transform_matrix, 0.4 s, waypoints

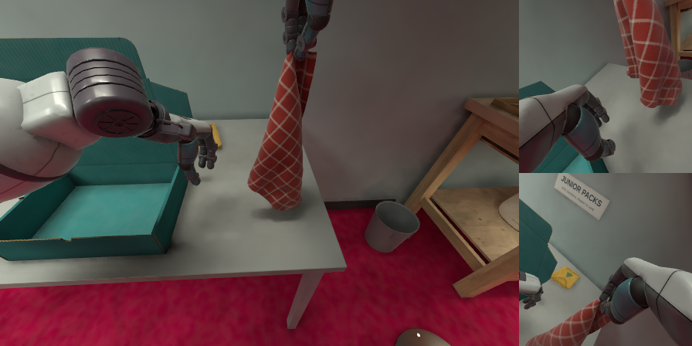R 644 -111 417, 26 6 -96, 94 23 26, 0, tips 21 52 151, 30 69 154, 6 69 153. L 628 100 168, 1 0 -100, -94 35 -1, 39, tips 21 -28 153, 30 -88 155, 6 -88 155. Base. Head -5 42. Camera 247 -7 491, 74 -7 -67, -9 -100 0
right matrix: -0.242 0.936 0.255 0.644 0.970 0.234 0.062 -0.111 -0.002 0.262 -0.965 0.417; gripper: 0.000; thumb: 0.021 0.052 0.151; index: 0.030 0.069 0.154; middle: 0.006 0.069 0.153
left matrix: -0.348 -0.937 0.007 0.628 -0.937 0.348 0.003 0.100 -0.005 -0.005 -1.000 0.168; gripper: 0.039; thumb: 0.021 -0.028 0.153; index: 0.030 -0.088 0.155; middle: 0.006 -0.088 0.155
base: 0.000 0.000 0.000
head: -0.089 0.734

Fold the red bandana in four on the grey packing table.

right thumb: 0.025 0.073 0.142; index: 0.029 0.055 0.148; middle: 0.006 0.063 0.151
left index: 0.030 -0.087 0.155
head: -0.090 0.732
